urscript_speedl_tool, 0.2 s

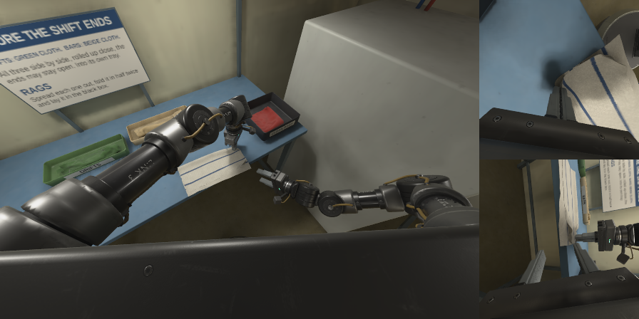R 99 652 329, -74 37 57, -29 -93 22, 55. L -27 656 493, -1 100 -2, -34 -2 -94, 2. Base. Head -3 57. Camera 671, 0 84 54, 100 0 0

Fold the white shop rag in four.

speedl(in_tool([0.000, 0.000, 0.000, 0.00, 0.00, 0.00]), a=5) # right
rq_move(127) # right
speedl(in_tool([-0.004, 0.000, -0.003, 0.00, 0.00, 0.02]), a=5) # left
rq_move(254) # left
set_base([0.000, 0.000, 0.00])
set_head([0.00, 0.00])
